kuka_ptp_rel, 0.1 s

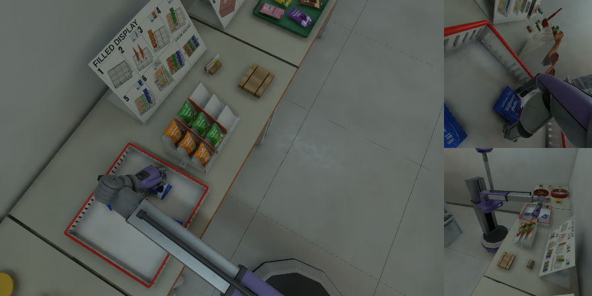R joints -18 93 296 -35 -104 80, 785 139 26, -25 -3 -97, 30 -95 -5, 68, tips 15 6 122, 24 89 123, 7 89 123, -9 31 78, -18 32 70. Torso joints 534. Base. Camera 446 114 1097, 27 -21 -94, -60 -80 1

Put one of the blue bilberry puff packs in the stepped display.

GRIP(67.7)
